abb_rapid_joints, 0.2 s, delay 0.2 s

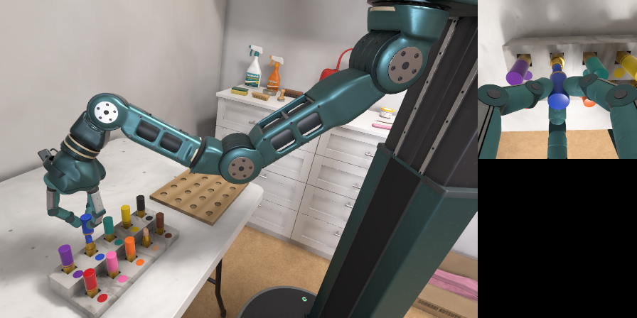R joints -1 43 73 17 -80 156, 651 39 151, 0 0 -100, -89 -45 0, 14, tips 0 -13 152, 13 8 151, -14 8 152. Torso joints 632. Base. Camera 422 490 551, -15 -88 -46, -99 11 12
MoveAbsJ [-0.8,42.9,73.0,16.7,-79.5,156.2], vmax, fine, tool0;
g_MoveTo 13.6;
Set_thumb [0.0,-13.4,151.6];
Set_index [13.5,7.8,151.4];
Set_middle [-14.1,8.1,151.8];
Set_torso [631.6];
Set_base [0.0,0.0,0.0];

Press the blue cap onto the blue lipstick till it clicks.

MoveAbsJ [-0.9,42.5,71.5,16.8,-77.5,155.7], vmax, fine, tool0;
g_MoveTo 15.7;
Set_thumb [0.0,10.4,136.7];
Set_index [-16.5,-9.2,129.5];
Set_middle [16.9,-9.3,127.8];
Set_base [0.1,0.0,0.0];
